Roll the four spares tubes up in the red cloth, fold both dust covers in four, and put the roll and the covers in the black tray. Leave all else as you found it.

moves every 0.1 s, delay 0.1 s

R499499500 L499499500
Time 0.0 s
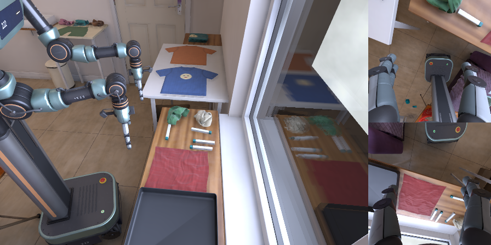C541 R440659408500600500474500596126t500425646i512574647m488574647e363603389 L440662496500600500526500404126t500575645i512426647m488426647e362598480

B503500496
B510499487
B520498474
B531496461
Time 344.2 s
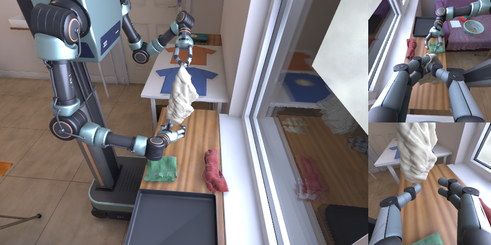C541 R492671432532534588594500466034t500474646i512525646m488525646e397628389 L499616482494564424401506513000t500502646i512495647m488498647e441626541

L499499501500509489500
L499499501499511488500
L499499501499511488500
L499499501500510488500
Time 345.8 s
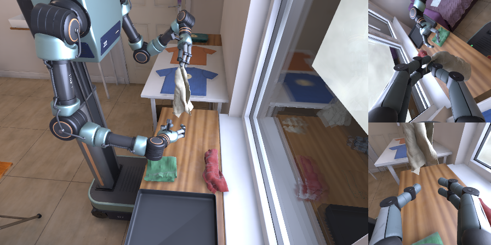C541 R491671432532534588594500466034t500474646i512525646m488525646e397628389 L500616483493566425455565561000t500502645i512495647m488497647e442626541

L499499500499511488500
L499500501500510488500
L499499501500510488500
L499499501499511488500
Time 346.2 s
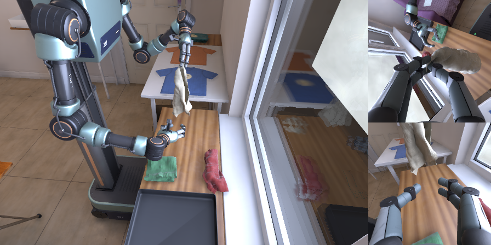C541 R492671432532534588594500466034t500474646i512525646m488525646e397628389 L500616483493566425478572566000t500502645i512495647m488497647e442626541

L499499500499511488500
L499499500499510487500
L499499501500510487500
L499499501500511488500
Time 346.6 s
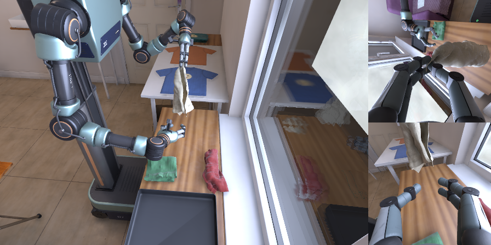C541 R492672432532534588594500466034t500474646i512525646m488525646e397628389 L500616483494566426499575567000t500502645i512495647m488497647e442626541

L499499500499511488500
L500499500499510488500
L499499501500510488500
L499499501500511487500
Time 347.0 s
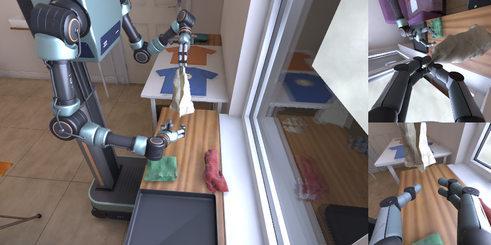C541 R492672432532534588594500466034t500474646i512525646m488525646e397628389 L500616484494567426523573564000t500502645i512495647m488497647e442626541

L499499501499511488500
L499499501499508491500
L499499500500505493500
L499500500500503496500
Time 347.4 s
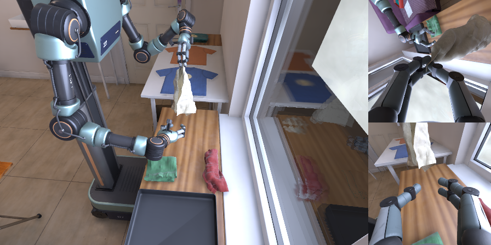C541 R492671432532534588594500466034t500474646i512525646m488525646e397628389 L500616484494567426541569559000t500502645i512495647m488497647e442626541

hold
hold
hold
hold
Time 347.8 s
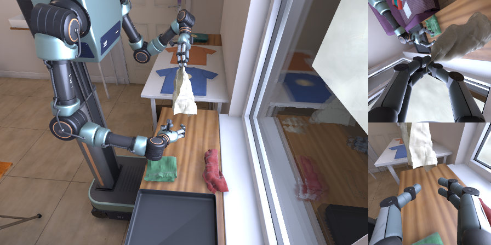C541 R492672432532534588594500466034t500474646i512525646m488525646e397628389 L500616484494567426542569559000t500502645i512495647m488497647e442626541

hold
hold
hold
hold
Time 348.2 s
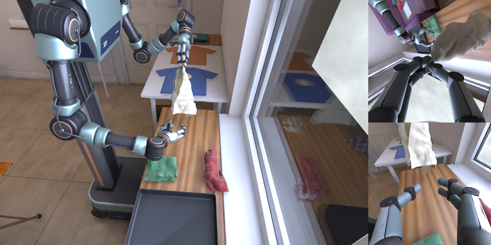C541 R492671432532534588594500466034t500474646i512525646m488525646e397628389 L500616484494567426542569559000t500502645i512495647m488497647e442626541

hold
hold
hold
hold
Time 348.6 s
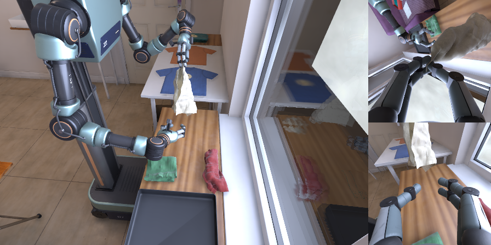C541 R492671432532534588594500466034t500474646i512525646m488525646e397628389 L500616484494567426542569559000t500502645i512495647m488497647e442626541

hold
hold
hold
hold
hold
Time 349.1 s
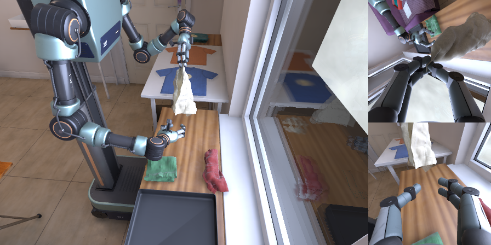C541 R492671432532534588594500466034t500474646i512525646m488525646e397628389 L500616484494567426542569559000t500502645i512495647m488497647e442626541

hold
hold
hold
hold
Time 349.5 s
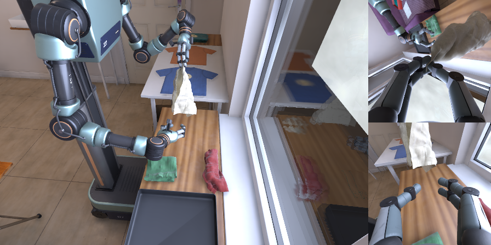C541 R492671432532534588594500466034t500474646i512525646m488525646e397628389 L500616484494567426542569559000t500502645i512495647m488497647e442626541

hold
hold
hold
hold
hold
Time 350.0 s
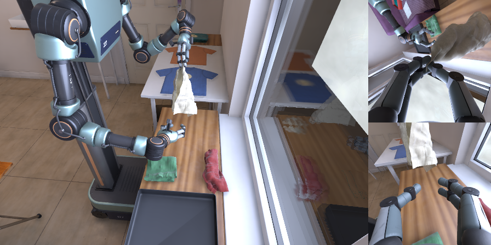C541 R492671432532534588594500466034t500474646i512525646m488525646e397628389 L500616484494567426542569559000t500502645i512495647m488497647e442626541

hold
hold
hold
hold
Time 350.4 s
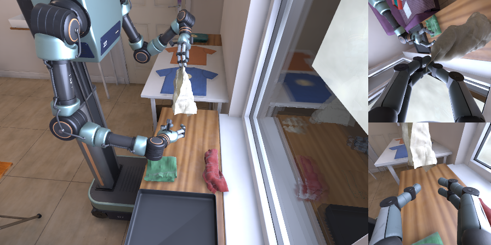C541 R492671432532534588594500466034t500474646i512525646m488525646e397628389 L500616484494567426542569559000t500502645i512495647m488497647e442626541

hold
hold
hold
L499499500498500501500
L499498500496499502500
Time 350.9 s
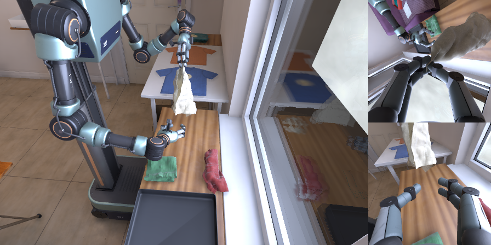C541 R492672432532534588594500466034t500474646i512525646m488525646e397628389 L500616484494566425542570558000t500502645i512495647m488497647e442626542

L499498500493498503500
L499499500491498505500
L498499500491498506500
L499499500491497505500
